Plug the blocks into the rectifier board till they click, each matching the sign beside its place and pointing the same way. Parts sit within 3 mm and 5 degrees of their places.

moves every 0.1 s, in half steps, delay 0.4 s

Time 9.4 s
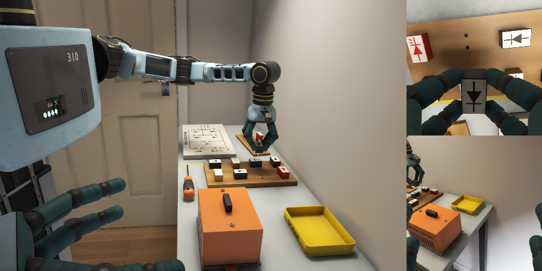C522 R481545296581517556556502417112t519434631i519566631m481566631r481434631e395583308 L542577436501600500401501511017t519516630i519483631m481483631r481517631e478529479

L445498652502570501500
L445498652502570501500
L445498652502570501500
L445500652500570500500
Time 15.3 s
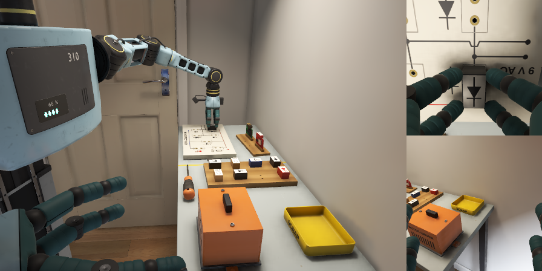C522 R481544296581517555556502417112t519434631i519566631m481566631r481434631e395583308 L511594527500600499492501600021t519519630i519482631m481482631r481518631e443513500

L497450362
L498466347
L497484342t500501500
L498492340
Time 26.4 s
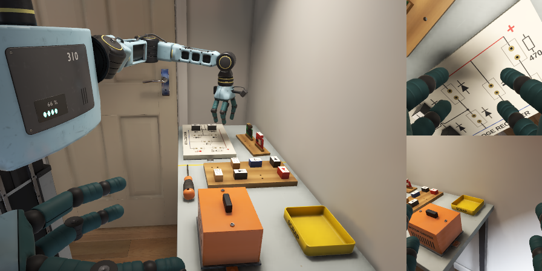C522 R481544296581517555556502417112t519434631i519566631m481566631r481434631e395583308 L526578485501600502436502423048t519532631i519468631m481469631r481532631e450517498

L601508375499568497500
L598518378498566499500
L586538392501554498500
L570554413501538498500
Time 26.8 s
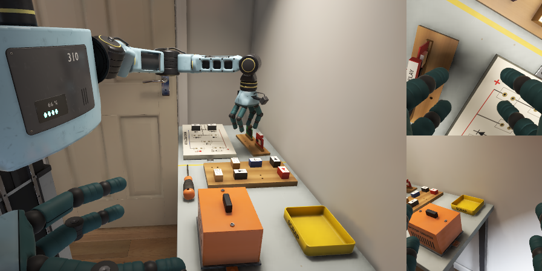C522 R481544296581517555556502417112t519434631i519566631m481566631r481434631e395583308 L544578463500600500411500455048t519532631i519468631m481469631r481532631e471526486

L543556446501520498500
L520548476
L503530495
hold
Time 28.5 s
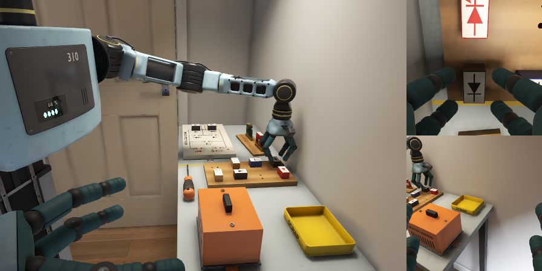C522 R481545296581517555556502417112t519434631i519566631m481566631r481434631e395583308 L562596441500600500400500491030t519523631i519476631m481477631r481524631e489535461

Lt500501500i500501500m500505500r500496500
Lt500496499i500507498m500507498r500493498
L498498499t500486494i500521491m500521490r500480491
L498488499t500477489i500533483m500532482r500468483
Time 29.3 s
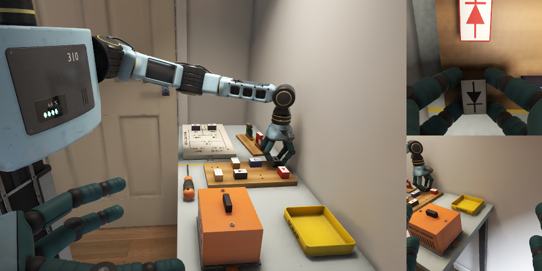C522 R481545296581517555556502417112t519434631i519566631m481566631r481434631e395583308 L562598441500600500400500491018t519516630i519482630m481484631r481518630e488536461

L453404559500540500500e464460576
L429422594500562500500
L412446614500576500500
L403470625499586502500
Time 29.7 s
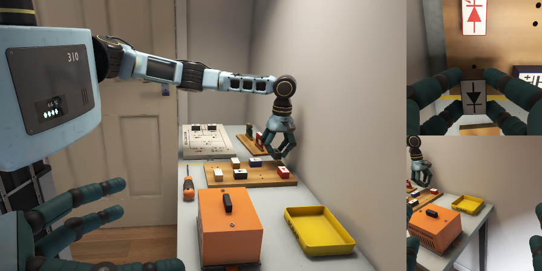C522 R481545296581517556556502417112t519434631i519566631m481566631r481434631e395583308 L561587442500600500400500494017t519515630i519482630m481484631r481518630e488532465

L400484630501590503500
L400494630501590503500
L400498630502590501500
L399502629501590503500
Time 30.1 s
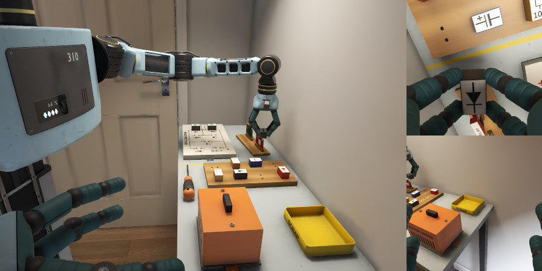C522 R481544296581517556556502417112t519434631i519566631m481566631r481434631e395583308 L548576460501600500406501535017t519515630i519482630m481484631r481518630e475526483

L399506629501590503500
L399518628501588503500
L405532621500584500500
L424556600500566500500
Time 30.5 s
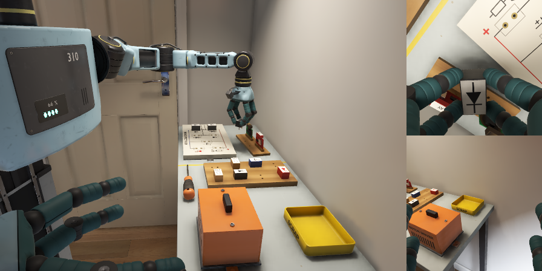C522 R481544296581517556556502417112t519434631i519566631m481566631r481434631e395583308 L532576483501600500438501578017t519515630i519482630m481484631r481518630e456519496

L444576570502544501500
L468574538502522501500
L485558515
L495532502
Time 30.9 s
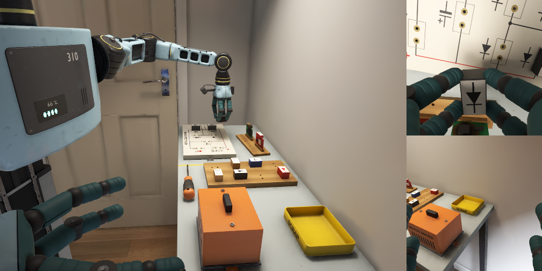C522 R481544296581517556556502417112t519434631i519566631m481566631r481434631e395583308 L516581504501600499483501598017t519515630i519482630m481484631r481518630e441511500

hold
L496502498
hold
hold
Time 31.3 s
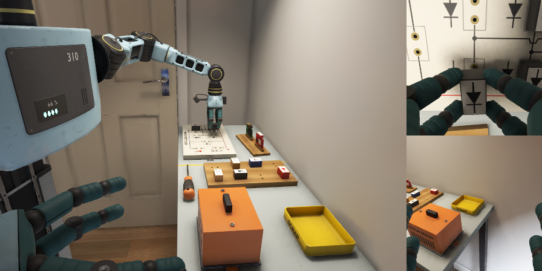C522 R481545296581517555556502417112t519434631i519566631m481566631r481434631e395583308 L512593509500600500492500600017t519515630i519482630m481484631r481518630e441511500

L499500497500506500500
L499504497498512499500
L496508498
L496512498
L498518499501502498500
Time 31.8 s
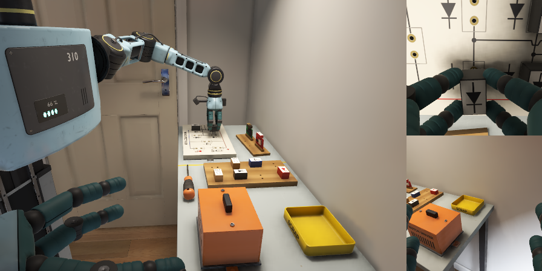C522 R481544296581517555556502417112t519434631i519566631m481566631r481434631e395583308 L512593509500600500492500600017t519515630i519482630m481484631r481518630e441511500

L498520499
L498516499
hold
hold
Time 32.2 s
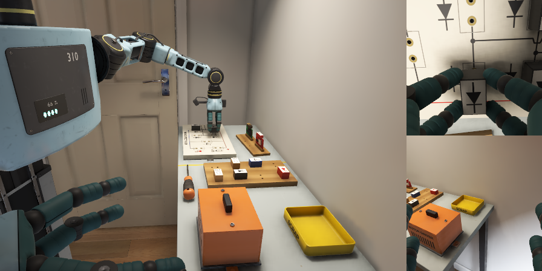C522 R481544296581517555556502417112t519434631i519566631m481566631r481434631e395583308 L512595509500600499497501600017t519515630i519482630m481484631r481518630e441512500

hold
hold
L498510499
L498520499
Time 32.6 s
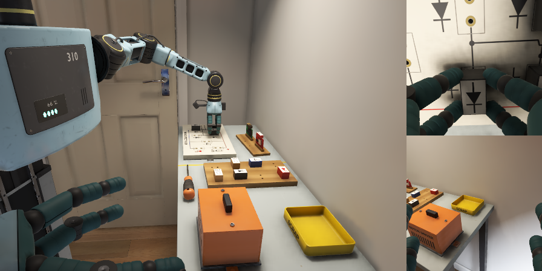C522 R481544296581517555556502417112t519434631i519566631m481566631r481434631e395583308 L512598509501600499498501600017t519515630i519482630m481484631r481517630e442513500

L499528497
L499534497
L499534497
L500532500
L500520500
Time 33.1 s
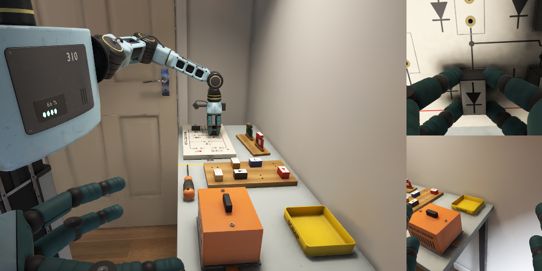C522 R481544296581517556556502417112t519434631i519566631m481566631r481434631e395583308 L512598509501600500498500600017t519515630i519482630m481484631r481517630e442513500

L500508500
L500500500
L498494499
L498492499
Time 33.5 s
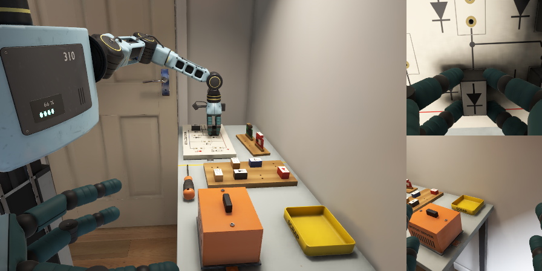C522 R480545295581517556556502417112t519434631i519566631m481566631r481434631e395583308 L512599509502600500497500600017t519516630i519482630m481484630r481518630e443513500

hold
hold
hold
L499490497t500488495i500519492m500519491r500481492
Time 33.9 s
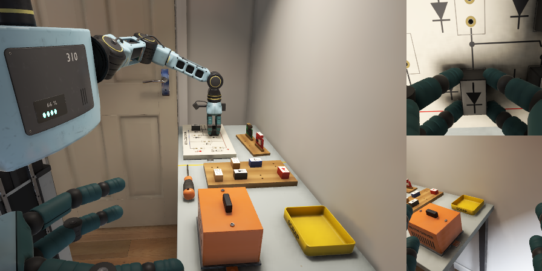C522 R481545296581517555556502417112t519434631i519566631m481566631r481434631e395583308 L512598509501600499498501600017t519515630i519482630m481484630r481518630e442513500

L499486497t500499500i500500499m500500499r500499500
L499474497t500502500i500498500m500498500r500502500
L499458497t500504500i500496500m500496500r500504500
L499434486t500511500i500491500m500489500r500510500
L503418470t500514500i500489500m500487500r500512500e480492503
L511416433t500511500r500509500
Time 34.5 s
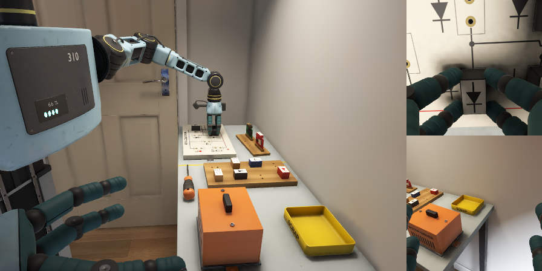C522 R481544297581517555556502417112t519434631i519566631m481566631r481434631e395583308 L512598509501600499498501600021t519517630i519480630m481482631r481519631e442512500

L519428397499498502500i500495500
L525450366t500502500
L528468351499496502500t500500501
L527484344t500500501
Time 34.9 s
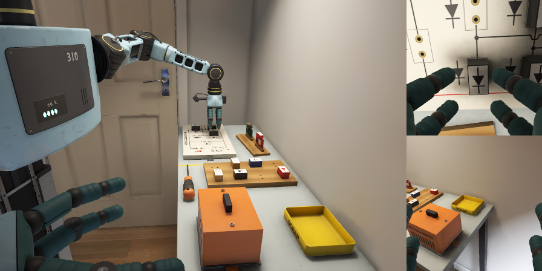C522 R481544296581517555556502417112t519434631i519566631m481566631r481434631e395583308 L513586506501600500498500600042t519529630i519471631m481472631r481529631e438510501

L527492344500496500500
L527498344
L528498347500496500500
L528502347
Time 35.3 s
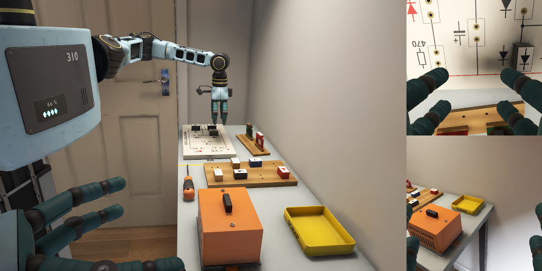C522 R481545296581517555556502417112t519434631i519566631m481566631r481434631e395583308 L517578484500600500496500600048t519532631i519468631m481468631r481531631e444513500

L527504344498496499500
L526512346
L526522350498496499500e592544427
L522538371
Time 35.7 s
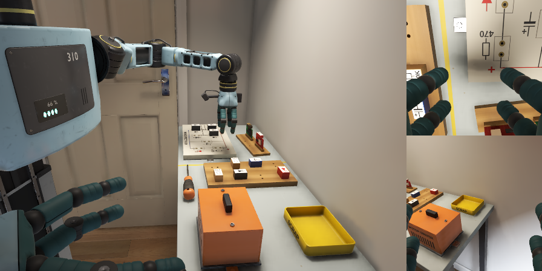C522 R481545296581517555556502417112t519434631i519566631m481566631r481434631e395583308 L522577457500600501494499600048t519532631i519468631m481468631r481531631e458521495

L518552399
L510554439
L504546472498500499500
L499528493
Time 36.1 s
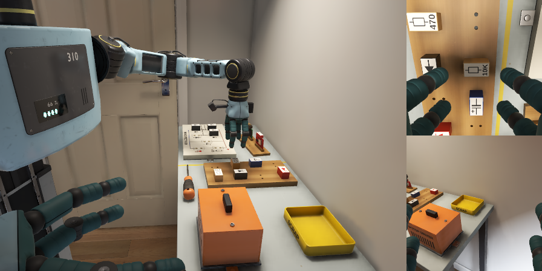C522 R481545296581517555556502417112t519434631i519566631m481566631r481434631e395583308 L527580431500600500492500600048t519532631i519468631m481468631r481531631e474530483

hold
hold
hold
hold
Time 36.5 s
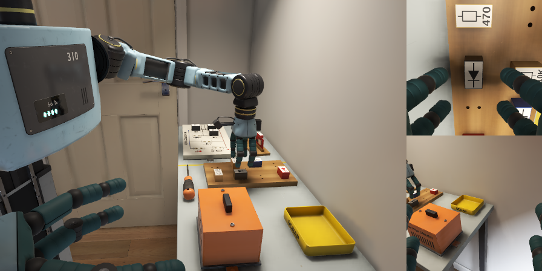C522 R481545296581517555556502417112t519434631i519566631m481566631r481434631e394583308 L529589420500600500491500600048t519532631i519468631m481468631r481531631e478534477

hold
L497500501
L496500503
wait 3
L498506499t500495500i500505501m500505501r500496501
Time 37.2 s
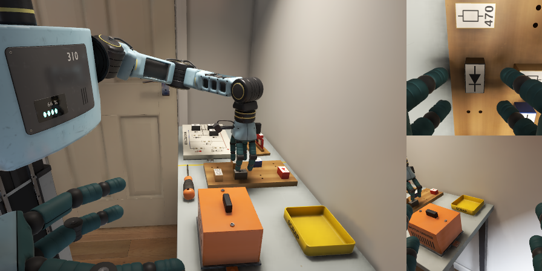C522 R481545296581517555556502417112t519434631i519566631m481566631r481434631e395583308 L529590420500600500491500600048t519532631i519468631m481468631r481531631e478534477

L498516499
L498530499t500495500m500505500r500495500
L498540499t500495500i500505500m500506500r500495500
L496540498t500495500i500506500m500506500r500494500
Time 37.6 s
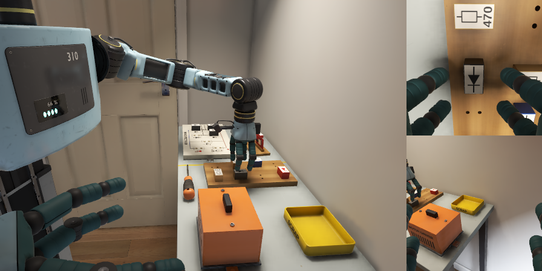C522 R481545296581517555556502417112t519434631i519566631m481566631r481434631e395583308 L529590420500600500491500600046t519531631i519469631m481469631r481531631e478534478

L496530498t500495500i500506500m500506500r500495500
L498518499t500495500i500506500m500506500r500494500
Lt500495500i500506500m500506500r500494500
Lt500495500i500506500m500506500r500494500
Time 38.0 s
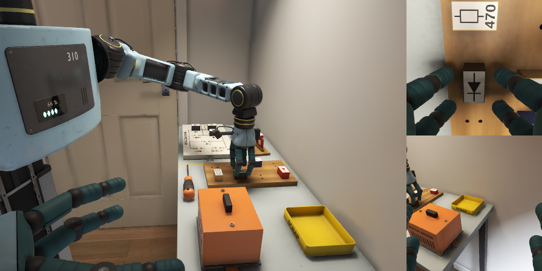C522 R481545296581517555556502417112t519434631i519566631m481566631r481434631e395583308 L529596420500600500491500600033t519524631i519475631m481476631r481525631e477536477

L497498501t500495500i500506500m500506500r500494500
Lt500495498i500509497m500509497r500491497
L497498501t500486493i500523489m500523489r500477489
L498488499t500477488i500535479m500535479r500466480
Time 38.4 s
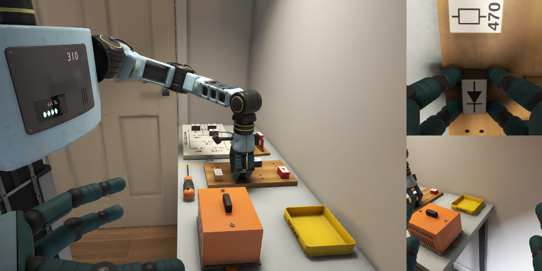C522 R481545296581517555556502417112t519434631i519566631m481566631r481434631e395583308 L529599420500600500491500600021t519518632i519481632m481482632r481519632e477537477

L498474499t500476488i500536478m500536477r500464478
L498450499
L495430504
L486410531m500535478
L473404563
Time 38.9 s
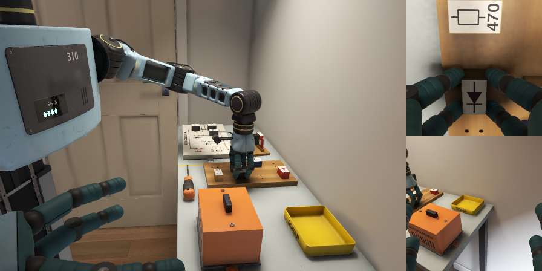C522 R481545296581517555556502417112t519434631i519566631m481566631r481434631e395583308 L529598420500600500491500600018t519517630i519483631m481484631r481517631e477537477

L458420600
L446444625
L438470640
L437484646
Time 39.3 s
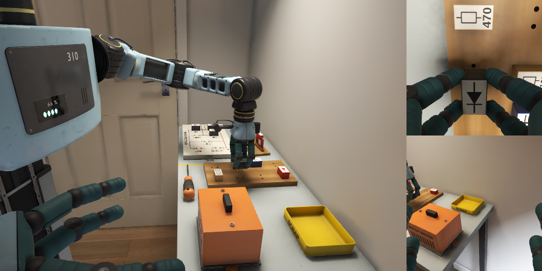C522 R481545296581517556556502417112t519434631i519566631m481566631r481434631e395583308 L528585423501600500491500600017t519517630i519483631m481484631r481517631e475531481

L435492647
L435496647
L435498647e385434524
L437498646502502501500e394442511
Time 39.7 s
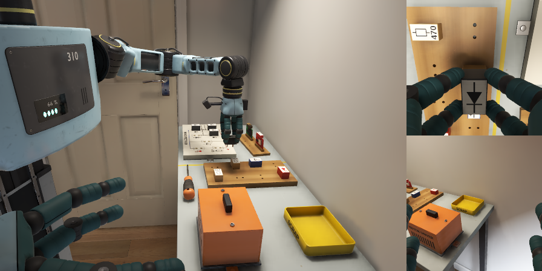C522 R481544296581517556556502417112t519434631i519566631m481566631r481434631e395583308 L519576444501600499491501600017t519517630i519483631m481484631r481517631e457521495

L437502646
L437508646
L438518641
L441534634
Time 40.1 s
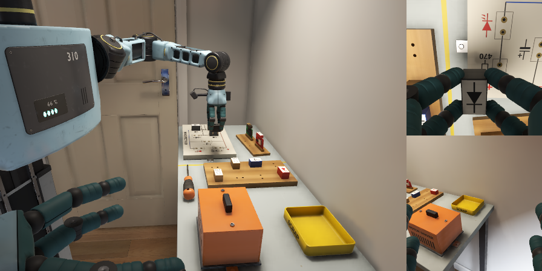C522 R481544296581517556556502417112t519434631i519566631m481566631r481434631e395583308 L509576470501600500491501600017t519517630i519483631m481484631r481517631e437508501

L452558606
L467576573
L483572536
L492556514
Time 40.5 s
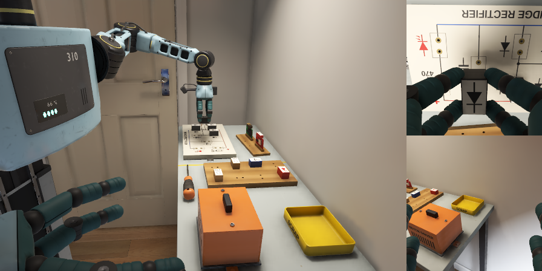C522 R481544296581517556556502417112t519434631i519566631m481566631r481434631e395583308 L498578495500600499492501600017t519517630i519483631m481484631r481517631e424501500

L497532501
hold
hold
hold
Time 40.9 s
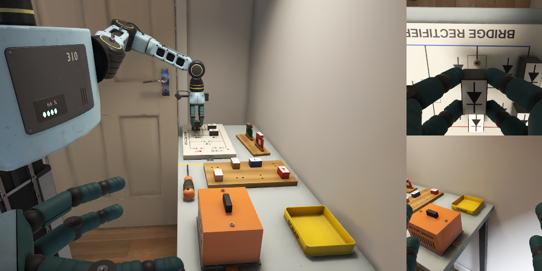C522 R481544297581517555556502417112t519434631i519566631m481566631r481434631e395583308 L493590508500600499492501600017t519517630i519483631m481484631r481517631e425502500

hold
hold
L500498496
hold
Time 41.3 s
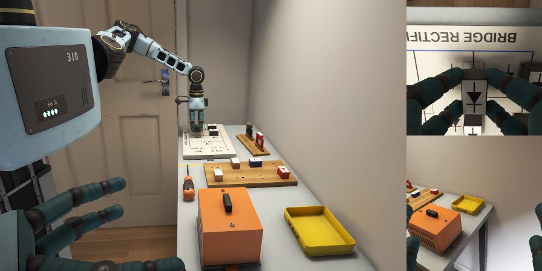C522 R481544296581517555556502417112t519434631i519566631m481566631r481434631e395583308 L493593508500600500492500600017t519517630i519483631m481484631r481517631e425503500

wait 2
L498502499498502499500
L498506499496502498500t500478489
L498510499
L499512497
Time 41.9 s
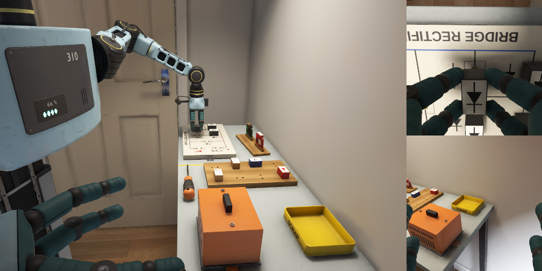C522 R481544296581517555556502417112t519434631i519566631m481566631r481434631e395583308 L493593508500600500492500600017t519517630i519483631m481484631r481517631e426503500

L499518497
L498522499
hold
L498508499501500498500
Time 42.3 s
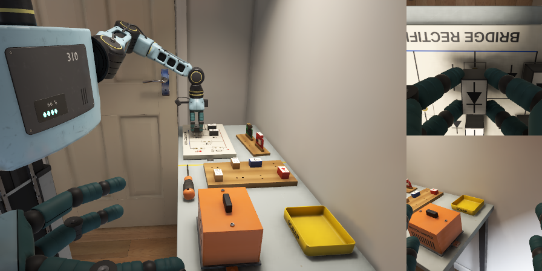C522 R481544296581517555556502417112t519434631i519566631m481566631r481434631e395583308 L493595508501600498493502600017t519517630i519483631m481484631r481517631e426503500

hold
hold
hold
L498508499
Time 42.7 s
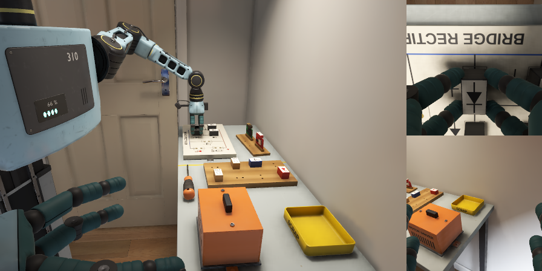C522 R481544296581517555556502417112t519434631i519566631m481566631r481434631e395583308 L493598508501600498493502600017t519517630i519483631m481484631r481517631e427504501

L499520497
L499526497
L498532499
L498530499
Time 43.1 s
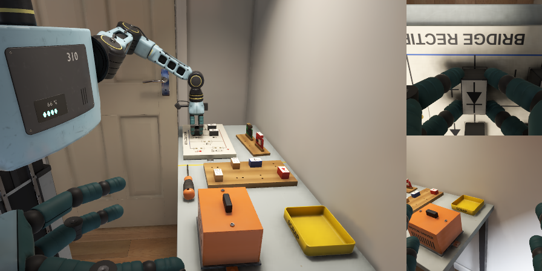C522 R481544296581517555556502417112t519434631i519566631m481566631r481434631e395583308 L493598508501600499493501600017t519517630i519483631m481484631r481517631e427504501

hold
L498518499
L498506499
L500498500
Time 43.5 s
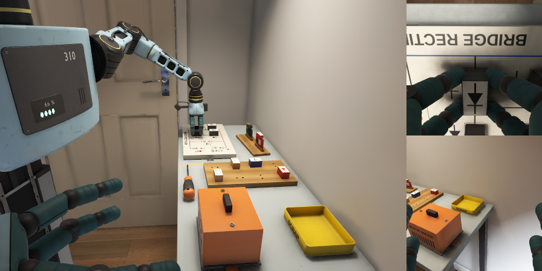C522 R480545295581517556556502417112t519434631i519566631m481566631r481434631e395583308 L493599508502600499493501600017t519517630i519484630m481485630r481518631e428504501

L498492499
L498492499
hold
hold
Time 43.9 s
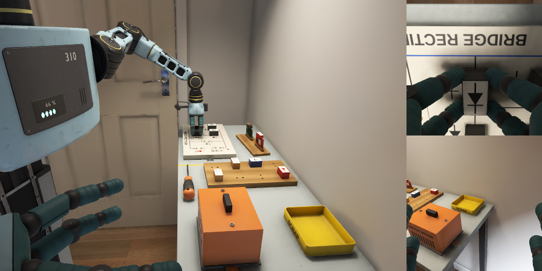C522 R481545296581517555556502417112t519434631i519566631m481566631r481434631e395583308 L493599508502600499493501600017t519517630i519484630m481484630r481518631e427504501

L498490499t500482493i500527486m500527486r500472486
L498484499t500494498i500510496m500510496r500490496
L498472499t500501500i500499500m500499500r500501500
L500454496t500503500i500497500m500497500r500503500e485498499
L509424484t500505500i500496500m500496500r500505500
L521410466t500512501i500487500m500486500r500513500
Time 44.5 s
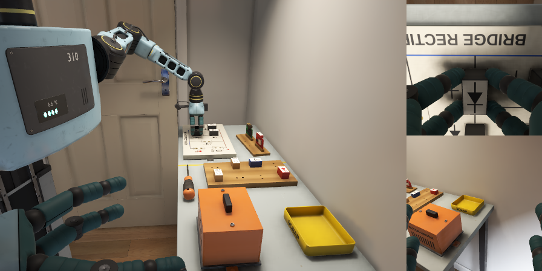C522 R481544297581517555556502417112t519434631i519566631m481566631r481434631e395583308 L493598508501600499493501600018t519518630i519484631m481484631r481518631e427504500

L549414435m500487500
L573432403499500502500t500508501r500508500
L590456380
L598474369
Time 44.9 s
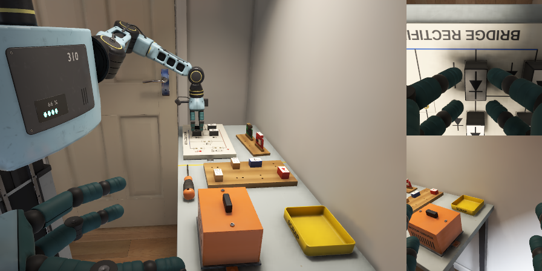C522 R481544296581517555556502417112t519434631i519566631m481566631r481434631e395583308 L494589506502600499493501600027t519522630i519479631m481480631r481522631e424502500

L600488365500498500500
L600494365500498500500
L600498365
L600502365500500500500
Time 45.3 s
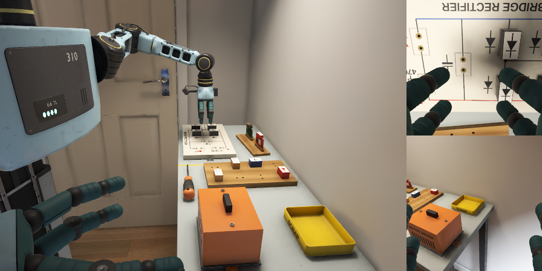C522 R481544296581517555556502417112t519434631i519566631m481566631r481434631e395583308 L507578490501600499493501600047t519532631i519469631m481468631r481531631e435507501

L598508364e630566431
L596518368501498498500e623554419
L584536382
L570552404
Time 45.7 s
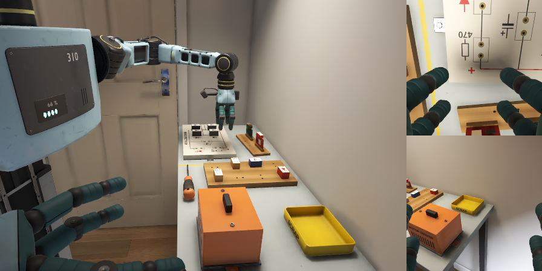C522 R481544296581517555556502417112t519434631i519566631m481566631r481434631e395583308 L524577467500600499492501600047t519532631i519468631m481468631r481532631e457521496

L542556439501500498500
L521550470
L504532493
hold
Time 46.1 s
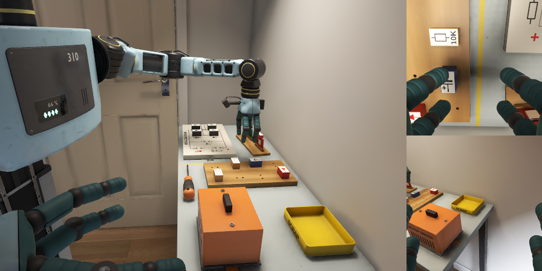C522 R481545296581517555556502417112t519434631i519566631m481566631r481434631e395583308 L540582445499600500491500600047t519532631i519468631m481468631r481532631e476530481

L497504501
hold
hold
hold
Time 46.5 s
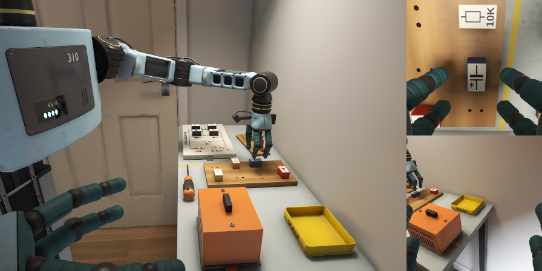C522 R481545296581517555556502417112t519434631i519566631m481566631r481434631e395583308 L545589439499600500491500600047t519532631i519468631m481468631r481532631e479532478

hold
L496498503
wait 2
L497500501
hold
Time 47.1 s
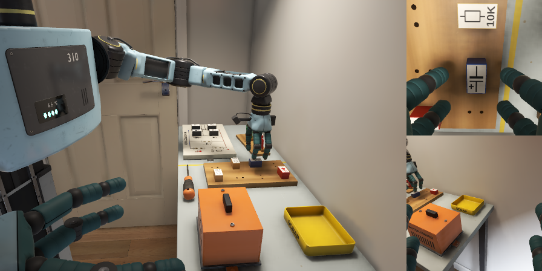C522 R481545296581517555556502417112t519434631i519566631m481566631r481434631e395583308 L545590439500600500491500600047t519532631i519468631m481468631r481532631e478532478

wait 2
L498506499t500495500i500505500m500505500r500495500
L498516499
L498530499t500495500i500505500m500505500
L497540501t500495500i500505500m500505500r500495500
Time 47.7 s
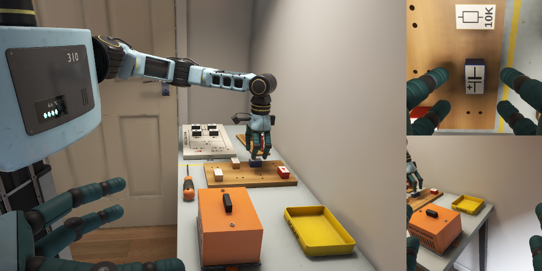C522 R481545296581517555556502417112t519434631i519566631m481566631r481434631e395583308 L545590440500600500491500600047t519532631i519468631m481468631r481532631e478532478

L497540501t500495500i500505500m500505500r500495500
L497532501t500495500i500505500m500505500r500495500
Lt500495500i500505500m500505500r500495500
L498506499t500495500i500505500m500505500r500495500
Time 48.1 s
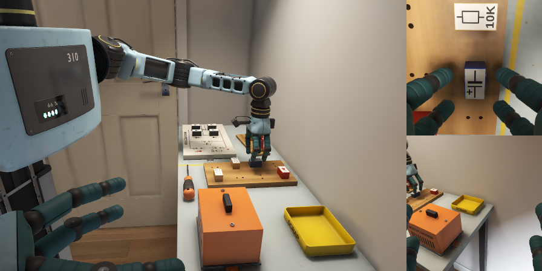C522 R481545296581517555556502417112t519434631i519566631m481566631r481434631e395583308 L545594440500600500491500600036t519526631i519474631m481473631r481527631e478534477

Lt500495500i500505500m500505500r500495500
Lt500495500i500505500m500505500r500496500
Lt500500499i500500499m500505500r500495500
L498498499t500491496i500514495m500513495r500487495
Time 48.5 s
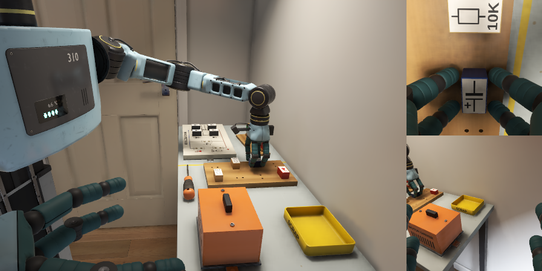C522 R481545296581517555556502417112t519434631i519566631m481566631r481434631e395583308 L545599440500600500491500600024t519519631i519479631m481479631r481521631e478535477

L498488499t500481491i500528487m500526487r500474487
L498474499t500475487i500537478m500536478r500464478
L497452501t500476488i500536479r500466479
L494432503r500466480
